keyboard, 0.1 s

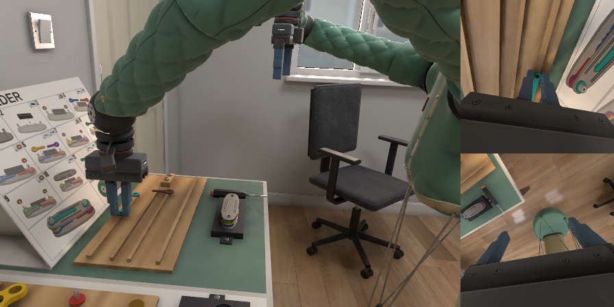R 143 76 916, 0 100 0, 34 0 94, 110. L -216 342 619, 0 100 0, -100 0 8, 15. Base. Camera 1190, 1 32 95, 100 -4 0

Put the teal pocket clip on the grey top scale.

L> r1 x15
